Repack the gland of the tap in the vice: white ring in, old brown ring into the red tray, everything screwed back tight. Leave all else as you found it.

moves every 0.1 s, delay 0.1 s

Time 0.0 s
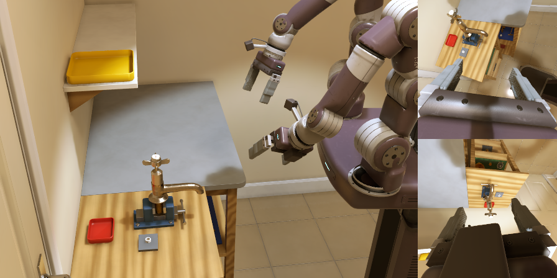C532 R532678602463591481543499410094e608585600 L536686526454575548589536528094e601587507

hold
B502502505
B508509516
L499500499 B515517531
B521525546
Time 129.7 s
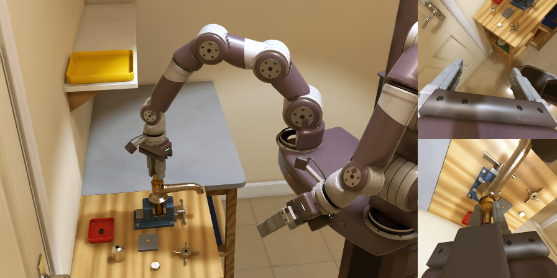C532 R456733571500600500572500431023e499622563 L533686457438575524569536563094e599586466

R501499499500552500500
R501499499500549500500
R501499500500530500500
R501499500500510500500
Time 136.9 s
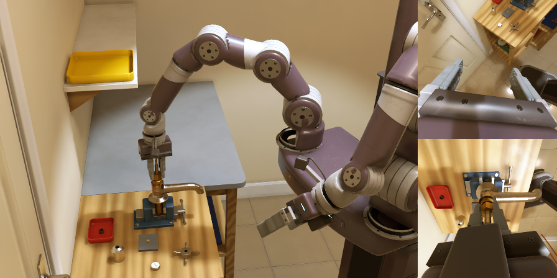C532 R456733571500600500596500528023e499622563 L533686457438575524569536563094e599586466

hold
hold
R501499499
hold
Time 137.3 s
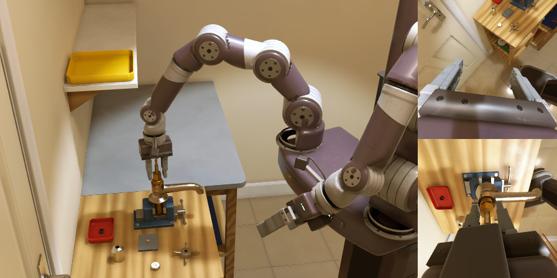C532 R456733571500600500596500527036e499622563 L533686457438575524569536563094e599586466

hold
hold
R501489500500497500500
R501479500500493500500
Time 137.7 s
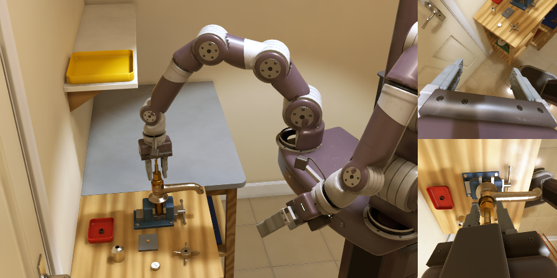C532 R456733570500600500596500527036e499622563 L533686457438575524569536563094e599586466

R501473500500488500500
R501469500500484500500
R501467500500482500500
R501468499500482501500
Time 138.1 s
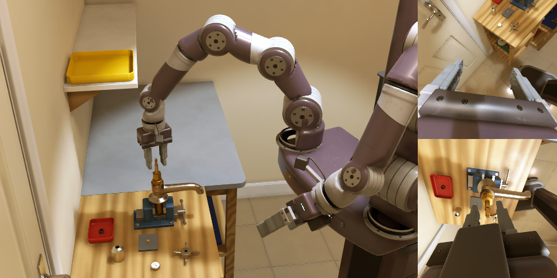C532 R456721571500600500589500546036e503615563 L533686457438575524569536563094e599586466

R498470497501486504500
R495473493502490508500
R490480485502493513500
R485488477501494517516
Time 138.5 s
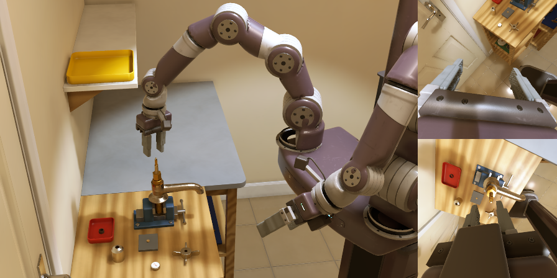C532 R454710569493600501579505562036e510607560 L533686457438575524569536563094e599586466

R481493472501495518500
R480495469501495517500e504496486
R478495462501490511500e496499484 Le502502502
R476496456501484505500
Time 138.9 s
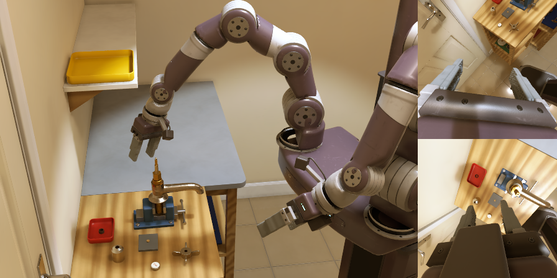C532 R445706556466594501568523570052e515603555 L533686457438575524569536563094e599586466

R474497452502482503500
R474498451502482502500
R477508454502482502500
R480520459503482502500
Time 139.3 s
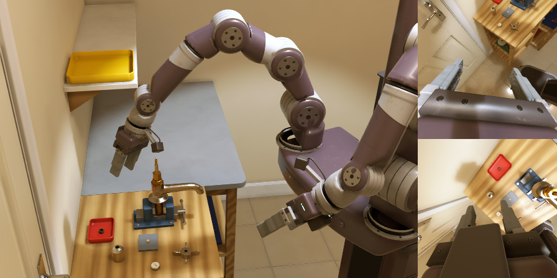C532 R434705535463593495546522586052e509607546 L533686457438575524569536563094e600587466

R486534473504482503500
R493545487505482503500
R498551495506482502500
R501552499506483502500
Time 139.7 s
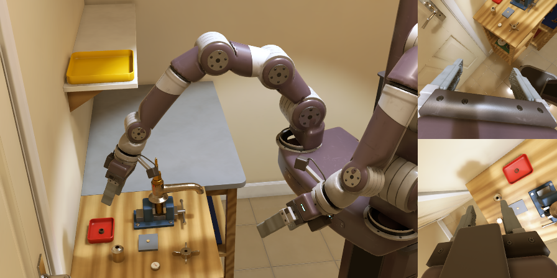C532 R428722525463592492520516597052e500619540 L533686457438575524569536563094e600587466

R502553501507484501500
R503552501507484499500
R503552500507484497500
R503549501506485496500
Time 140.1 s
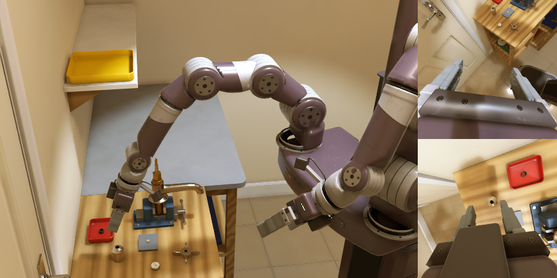C532 R428745525465594493495506600052e492635538 L533686457438575524569536563094e600587466

R503540502505488497500
R502528502503492499500
R502514501
hold
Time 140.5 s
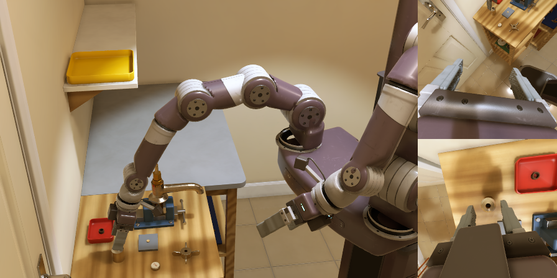C532 R428760525470595494480500598052e488649537 L533686457438575524569536563094e600587466

hold
hold
R500508500
R500516499
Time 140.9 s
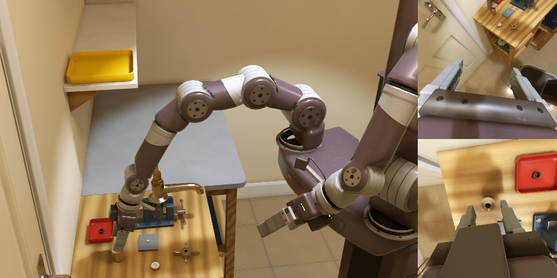C532 R429761525470595493480500598052e488650537 L533686457438575524569536563094e600587466

R501519500
R501518500
R501514500
R502510500
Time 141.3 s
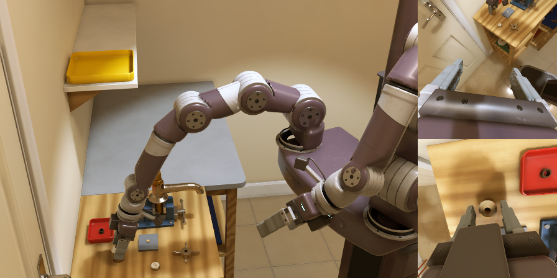C532 R429770525470595494480500598052e486658537 L533686457438575524569536563094e600587466

R501504500
R501501500501499500500
hold
R501499500500500500500
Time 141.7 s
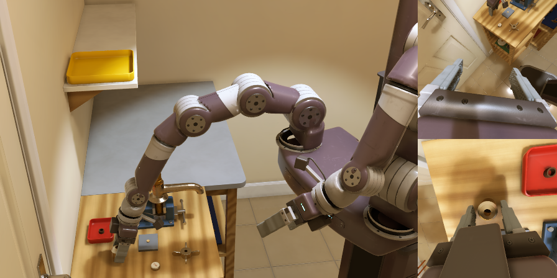C532 R429772525470595494479499598052e486661537 L533686457438575524569536563094e600587466

hold
hold
R501498500500500500460
R501498500500500500460
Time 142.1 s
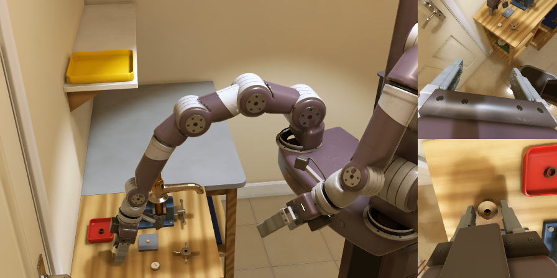C532 R429772525470595494479500598052e486661537 L533686457438575524569536563094e600587466

R501499500500500500460
R501499500500500501490
R501499500500500501490
R501499500500500500490
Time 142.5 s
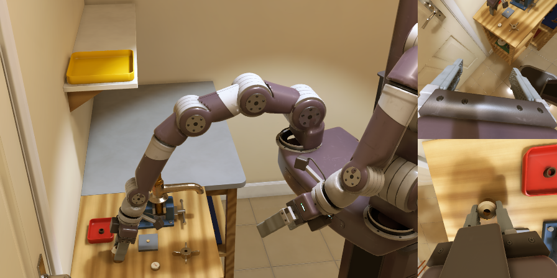C532 R429772525470595494479500598034e486660537 L533686457438575524569536563094e600587466

hold
hold
hold
hold
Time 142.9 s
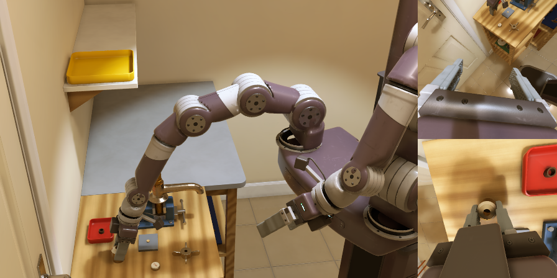C532 R429772525470595494479500598034e486660537 L533686457438575524569536563094e600587466

R501487501
R501474501499502501500
R500461500498503503500
R499453499498504505500
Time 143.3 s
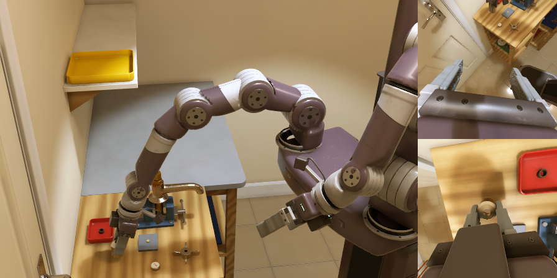C532 R429766525469595494481500598034e487655537 L533687457438575524569536563094e600587466

R500449500497505504500
R501448502497506503500
R505450508498506501500
R509453515499505499500
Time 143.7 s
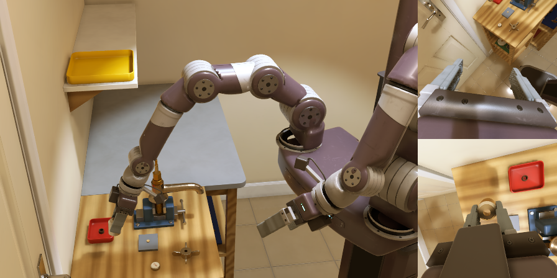C532 R429743525462592493489503599034e492637538 L533687457438575524569536563094e600587466

R514458523500506499500
R518464531500506499500
R521469536501506498500
R523472538501506498500
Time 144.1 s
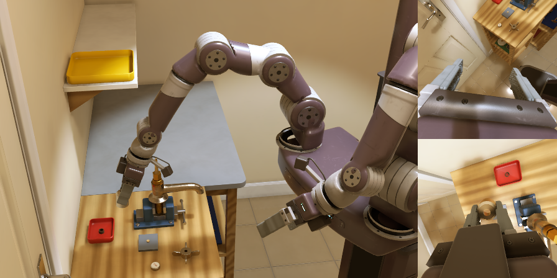C532 R435725536463593495497504600034e500620544 L533686457438575524569536563094e600587466

R523474539501506498500
R523475540502506498500
R524474540502507498500
R524474540502507498500
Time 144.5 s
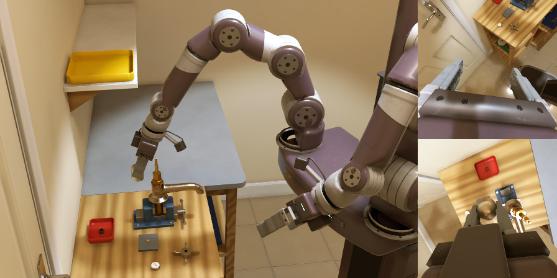C532 R445714553465594500506503600034e509608552 L533686457438575524569536563094e600587466

R524477538502506497500
R522481535502505496500
R515495524501504497500
R508508513501503498500
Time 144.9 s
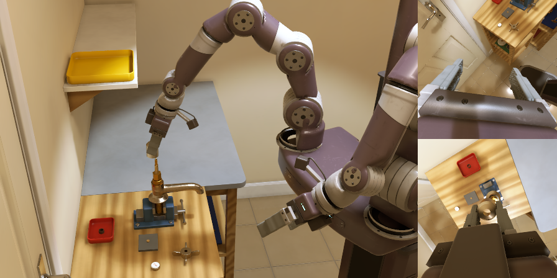C532 R455706568468595504515501599034e519600558 L533686457438575524569536563094e600587466

R503509505
hold
hold
hold
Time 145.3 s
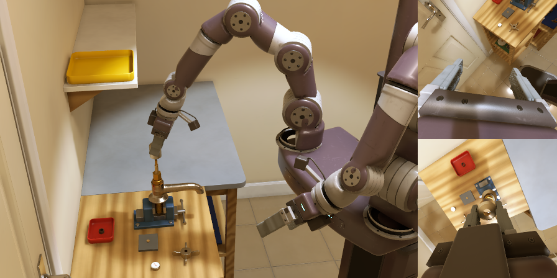C532 R456709571470595506517500599034e519601560 L533686457438575524569536563094e600587466

R501505500
R501512500
R501513500
R501512500
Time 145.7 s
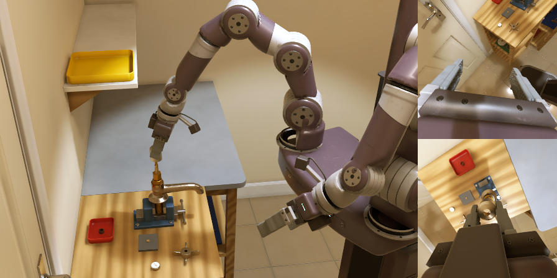C532 R456712571470595506517500599034e517603560 L533686457438575524569536563094e600587466

R501515500
R501519500
R500523500
R501525499
